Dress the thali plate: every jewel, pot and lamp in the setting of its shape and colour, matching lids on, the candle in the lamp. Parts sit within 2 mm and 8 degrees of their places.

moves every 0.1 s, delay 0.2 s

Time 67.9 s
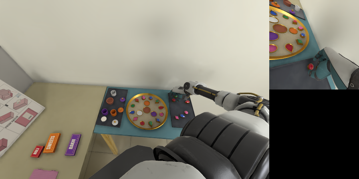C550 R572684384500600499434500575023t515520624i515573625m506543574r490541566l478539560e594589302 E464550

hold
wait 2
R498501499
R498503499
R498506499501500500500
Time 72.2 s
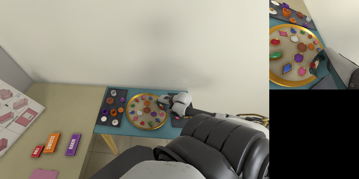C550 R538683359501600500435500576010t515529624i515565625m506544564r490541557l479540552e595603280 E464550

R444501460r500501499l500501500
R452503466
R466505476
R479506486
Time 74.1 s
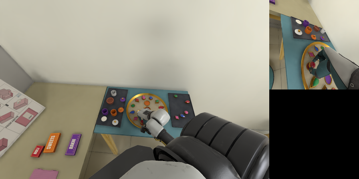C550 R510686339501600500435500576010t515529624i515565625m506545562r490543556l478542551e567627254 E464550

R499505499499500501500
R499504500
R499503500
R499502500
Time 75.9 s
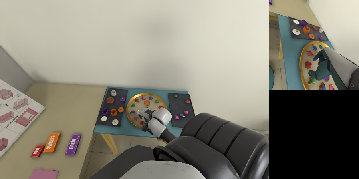C550 R515683339500600499441500581022t515521624i515573625m506543573r490540563l478539558e574623255 E464550

R547499507500522499500r500500502l500500502
R547499507501523499500r500500502l500500501
R546499507501524500500
R547499507500524500500
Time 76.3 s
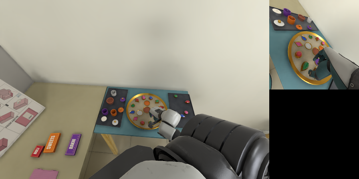C550 R531683342500600500465501594022t515521624i515573625m506543574r490540565l478539560e588612259 E464550

R548499508500524500500
R549499508500524499500
R549499508500524499500
R548499508500524499500
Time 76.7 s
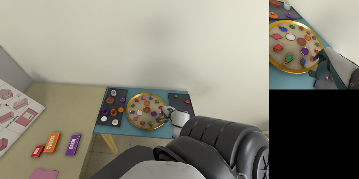C550 R550683345500600500495500600022t515521624i515573625m506543574r490540566l478539560e599599266 E464550

R541500507500521500500
R532501506500517500500
R520501504500511500500
R510500502
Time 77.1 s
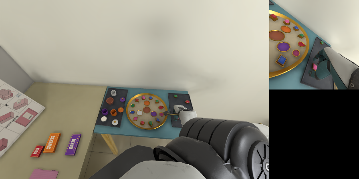C550 R566684347500600499522500598022t515521624i515573625m506543574r490540566l478539560e605587275 E464550

R503499500500502499500
hold
hold
R499499500
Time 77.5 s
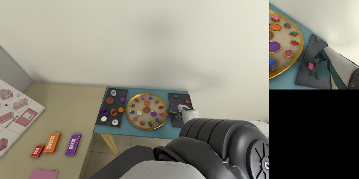C550 R569684348500600500527500596022t515521624i515573625m506543574r490540566l478539560e605586276 E464550

hold
R499500500500500500500t500503500i500497500
R499502500t501508499i501492499m500500499r500501499l501500498
R499505500t500503500i500497500m500500501r500501500l501500500
R499508500t500499500i500501500r500500501
R499508500l500500501
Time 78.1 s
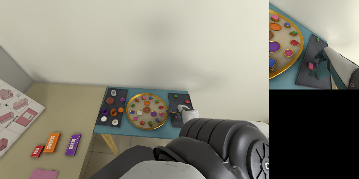C550 R569685348501600500527500596015t515525624i516568625m506543573r490540565l479539559e604588274 E464550

R499507500
R498505501
hold
hold
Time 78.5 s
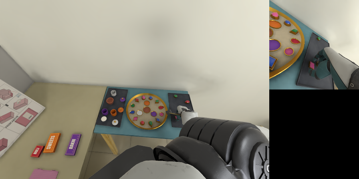C550 R569688348500600500527500596019t515523624i515571625m506543575r490540566l479539560e602594271 E464550

hold
R499499499t500505500i499496500
hold
Rt500505500i500495500
Rt500504500i500495500
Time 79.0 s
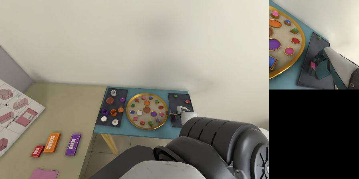C550 R569689348500600500527500596016t515525624i515569625m506543575r490540566l479539560e602594270 E464550

Rt500504500i501495500
Rt500504500i500495500
Rt500501500
Rt500503499i500495499m500500499r500500499
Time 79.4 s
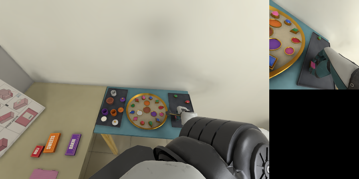C550 R569689348500600500527500596008t515530624i515564626m507543575r490540566l479539560e602594270 E464550

Rt501508498i502491497m500500497r500500497l500500498
R499498500t501513496i502487495l501500497
R498494500i502489496m500500497r500500497
R496489500501499500500t501514496i501488496m500500497r500500497l501501497
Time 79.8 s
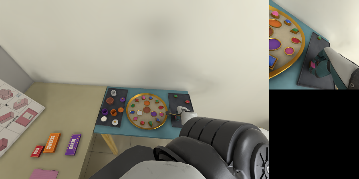C550 R569689348500600500527500596007t515530624i516561625m507543572r490540564l479539558e602594270 E464550

R489484500501494500500m500500497r500500497
R481483500500488500500m500500497r500500497l500500498
R469486500500481500500m500500497r500500497l500500498
R461491500500476500500
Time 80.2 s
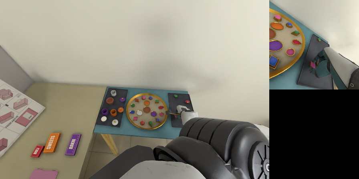C550 R566684348500600501520499598007t515531624i515562625m507543569r490540561l479540555e604588274 E464550

R455495500500473501500m500500497r500501497l500501498
R454497500500472501500
R456498500500473500500m500500497l500501498
R457499500500473500500
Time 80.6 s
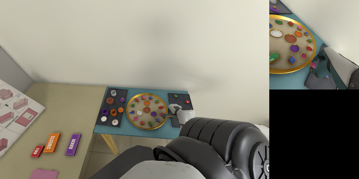C550 R551682347500600500488500599007t515531624i515562625m507544565r490541558l479540553e602593272 E464550

R459499500500474500500m500501498r499501499l500501499
R460499500500475500500
R461499500500475500500
R460499500500475500500t502513496r500502499
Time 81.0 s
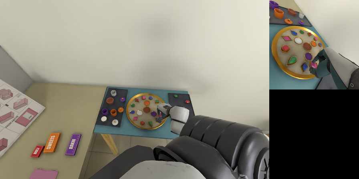C550 R536682347500600500455500590007t515531624i515562625m507544563r490541556l478541551e596604269 E464550

R460499499500474500500
R459499499500473500500
R457499499500472500500
R455499500500472500500
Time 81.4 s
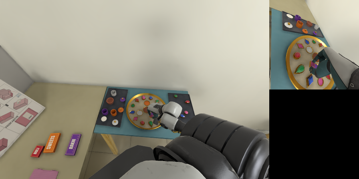C550 R521682347499600500429500570007t515531624i515562625m507545563r490543556l478542551e587613270 E464550

R455501500500471500500
R456503500500472500500
R464506500500477500500
R473507500500483500500
